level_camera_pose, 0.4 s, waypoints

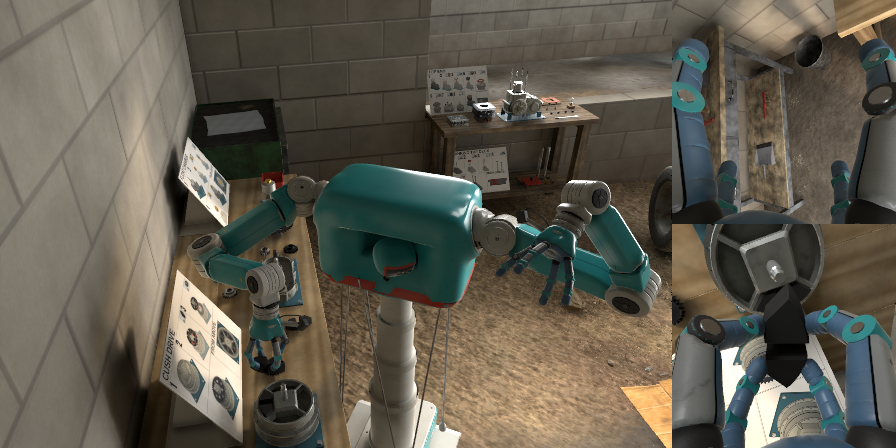R -198 942 914, -6 98 -20, -79 -16 -59, 41, tips 0 -26 123, 29 0 123, 0 28 123, -27 0 123. L 362 662 824, -58 61 -54, -61 13 79, 126, tips 0 73 123, 73 0 123, 0 -73 123, -73 0 123. Base. Camera 1161, -2 52 85, 100 3 0
R450735479494598480421484441041t500500500i500500500m500500500r500500500 L591665456442561446439513579126t500500500i500500500m500500500r500500500 B500500500

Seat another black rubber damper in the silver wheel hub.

R459743466500600496436497423026t500508497i488501496m502488496r511501496
